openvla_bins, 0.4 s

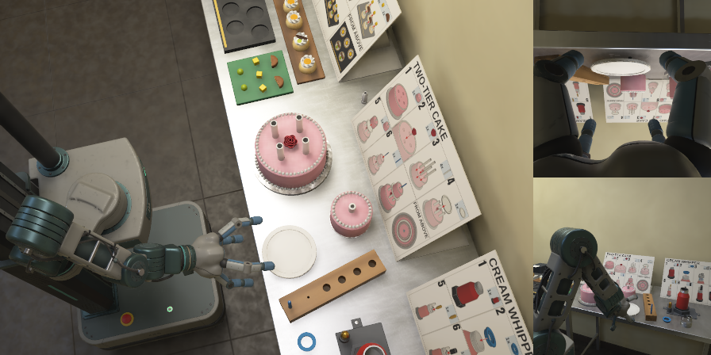R -36 183 1430, 87 -2 49, 13 -95 -27, 146, tips 0 -83 157, 82 0 158, 0 82 158, -82 0 158. Base. Camera 2286, -7 -39 -92

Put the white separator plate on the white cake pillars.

148 123 127 112 80 143 250 128 128 128 128 128 128 128 128 128 128 128 128 128 128 128
